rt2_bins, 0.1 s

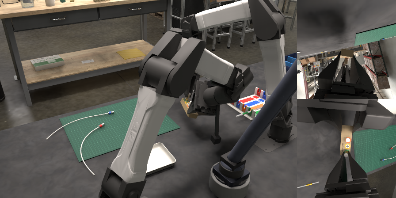R 323 -125 91, -13 32 -94, 2 95 32, 11. L 258 -97 57, 83 -6 -56, 31 88 37, 31. Camera -334 463 581, 73 -46 -51, -54 -84 -1

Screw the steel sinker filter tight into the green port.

0 128 128 128 135 141 92 228 128 128 128 127 128 128 183
